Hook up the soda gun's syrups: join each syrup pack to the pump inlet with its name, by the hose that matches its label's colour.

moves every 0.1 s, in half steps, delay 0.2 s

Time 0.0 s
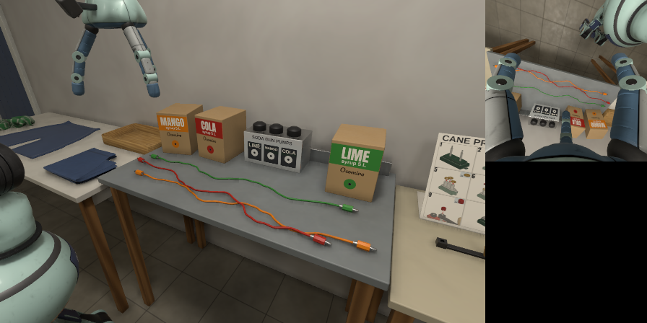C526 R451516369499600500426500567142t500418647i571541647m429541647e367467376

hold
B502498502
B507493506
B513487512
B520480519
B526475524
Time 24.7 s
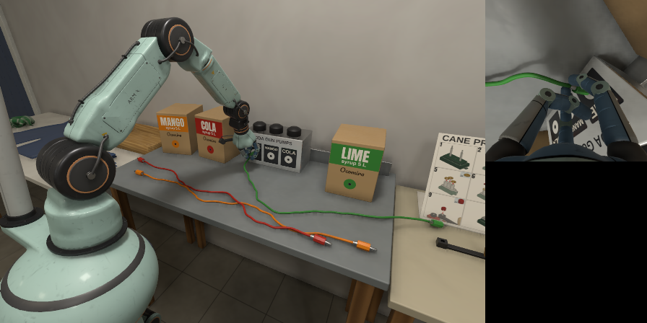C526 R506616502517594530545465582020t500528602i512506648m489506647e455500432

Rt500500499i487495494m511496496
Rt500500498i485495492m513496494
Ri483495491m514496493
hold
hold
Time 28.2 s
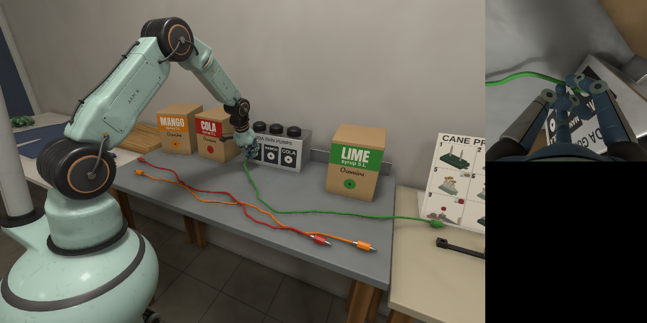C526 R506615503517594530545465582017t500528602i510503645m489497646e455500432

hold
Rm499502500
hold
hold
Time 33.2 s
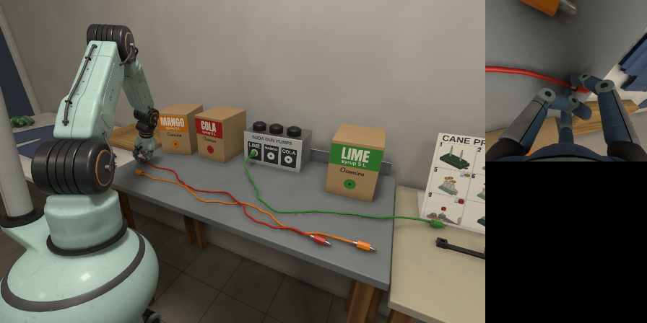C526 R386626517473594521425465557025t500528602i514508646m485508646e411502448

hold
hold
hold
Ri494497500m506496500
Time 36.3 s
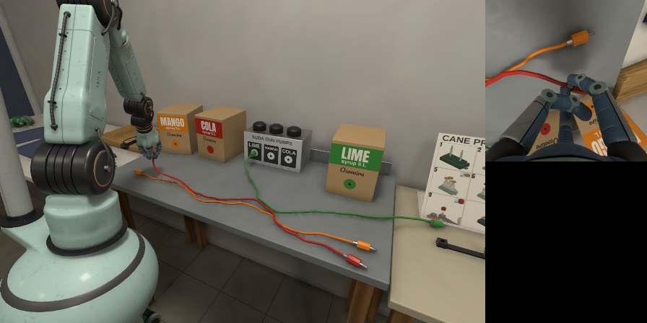C526 R407608491492594534477465591018t500528601i511504648m489504648e417479420

R572486503500538500500
R574488505500538500500
R576490508500536500500
R576492511500536500500
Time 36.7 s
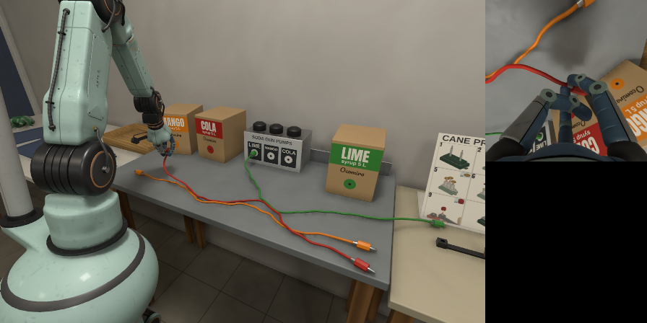C526 R423605490501594534503466594018t500528600i511505648m489504648e421477417

R574494512499536498500
R575496514499536498500
R575498514500536500500
R568500511500532500500
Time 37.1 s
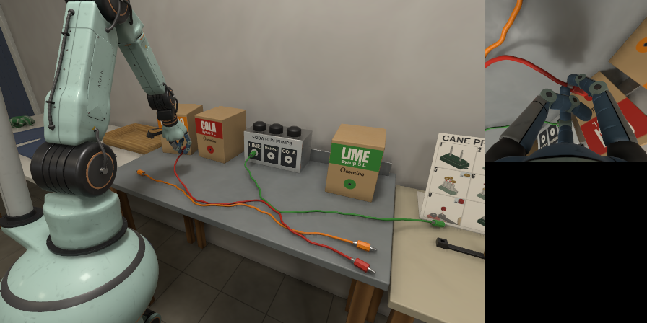C526 R439603492510594532528466590018t500528601i511505648m489504648e424478417

R547500510500522497500
R528500507500514497500
R514500502500508500500
R507500500500504500500
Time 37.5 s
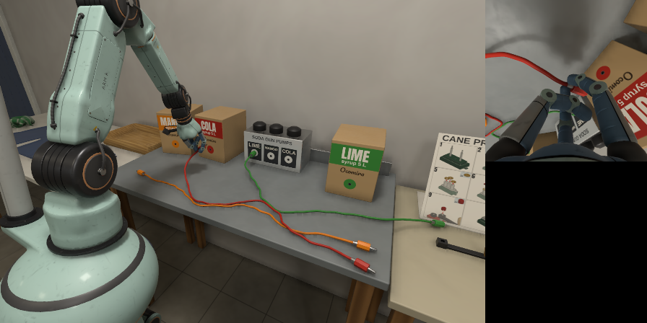C526 R453603495516594529547466582018t500528600i511505648m489504648e428480420

R503500500
hold
hold
hold
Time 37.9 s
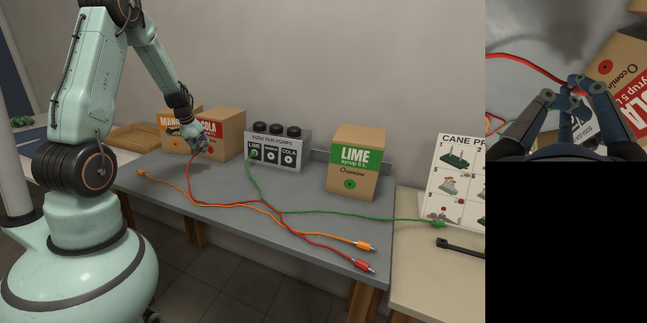C526 R456603495519594529551466579018t500528600i511505648m489504648e429481421

hold
R498508507
R492518516
R484530529
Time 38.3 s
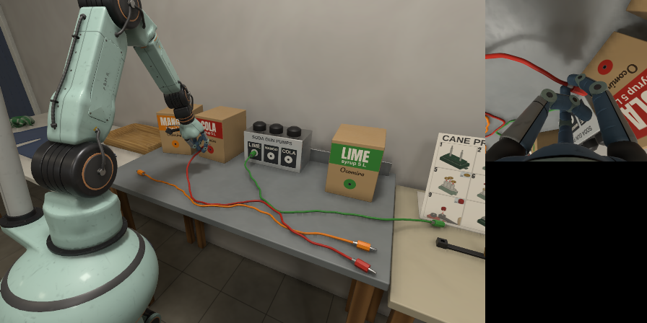C526 R456603495519594529551466579018t500528601i511505648m489504648e429481421

R478540537
R480542540
R483540538
R492526526
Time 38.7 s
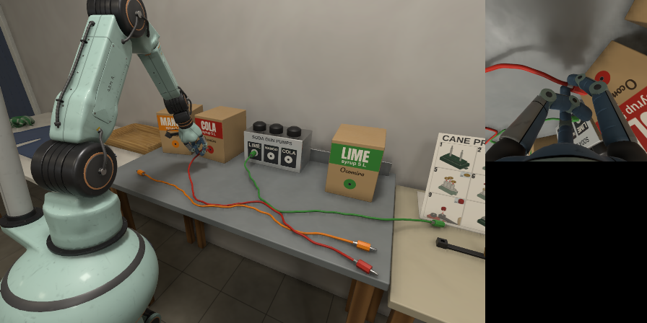C526 R453609501519594528551466579018t500528600i511505648m489504648e429485428

R496514515
R500506507
hold
R500500500
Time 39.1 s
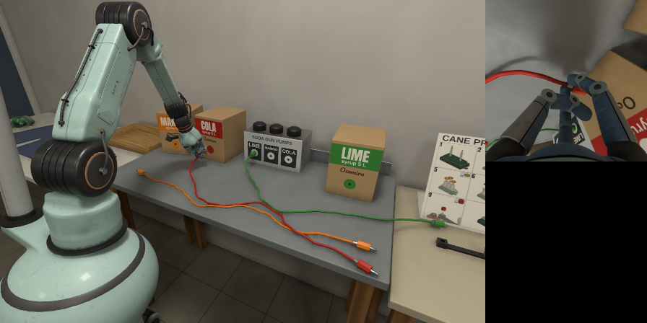C526 R451616507519594529551466579018t500528601i511504648m489504648e429490434

hold
hold
R504500505
R508502511
R510504517
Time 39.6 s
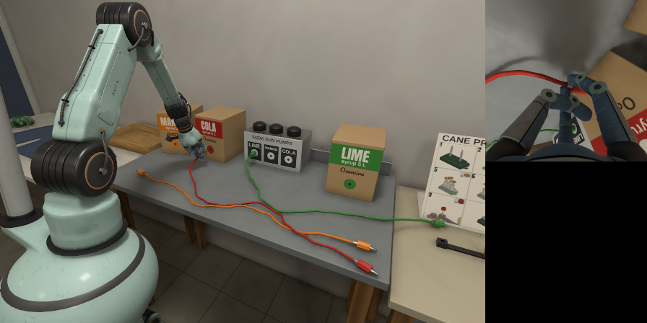C526 R451616508519594529551466579018t500528600i511504648m489504648e429491435

R512502519
R510500517
R511498514
R508494511
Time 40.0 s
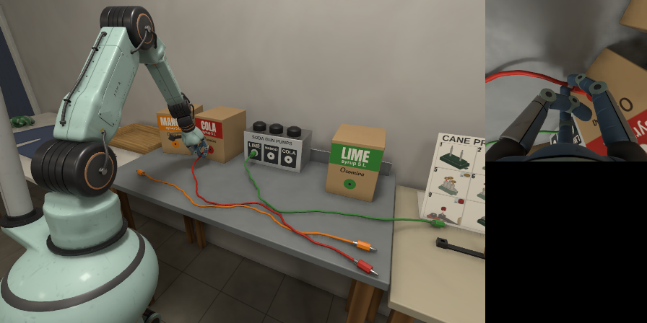C526 R453616511519594529551466579018t500528601i511504648m489504648e430493436

R508490511
R509492516
R512496519
R514498522
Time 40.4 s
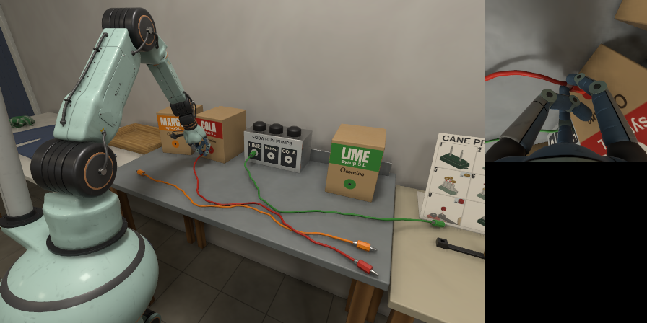C526 R454615513519594528551466579017t500528600i511502648m489502648e430493437

R515498524
R512498519
R509498518t500500501i497512500m503511500
R509498516t500500502i499514501m501514501
